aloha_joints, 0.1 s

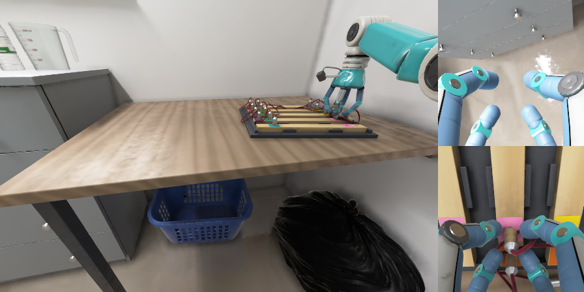R joints 57 37 16 46 15 -109 41, 567 -534 58, 1 0 -100, 49 -87 1, 26, tips 0 -20 123, 20 0 123, 0 20 123, -20 0 123. L joints 127 101 -123 124 -107 65 -20, 461 458 213, 51 24 -83, 37 -93 -4, 35, tips 0 25 123, 24 0 123, 0 -24 123, -23 0 123. Torso joints 367. Base. Head -14 29. Camera 166 -23 204, 85 -22 -48, -25 -97 0
[2.216, 1.764, -2.145, 2.159, -1.866, 1.135, -0.343, 0.28, 0.000, 0.025, 0.123, 0.024, 0.000, 0.123, 0.000, -0.024, 0.123, -0.023, 0.000, 0.123, 1.003, 0.652, 0.275, 0.799, 0.258, -1.899, 0.711, 0.21, 0.000, -0.020, 0.123, 0.020, 0.000, 0.123, 0.000, 0.020, 0.123, -0.020, 0.000, 0.123, 0.367, 0.000, 0.000, 0.000, -0.251, 0.498]

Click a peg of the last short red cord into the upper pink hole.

[2.216, 1.764, -2.145, 2.159, -1.866, 1.135, -0.343, 0.28, 0.000, 0.025, 0.123, 0.024, 0.000, 0.123, 0.000, -0.024, 0.123, -0.024, 0.000, 0.124, 1.003, 0.652, 0.275, 0.799, 0.258, -1.899, 0.711, 0.15, 0.000, -0.015, 0.123, 0.015, 0.000, 0.123, 0.000, 0.015, 0.123, -0.016, 0.000, 0.123, 0.367, 0.000, 0.000, 0.000, -0.251, 0.498]
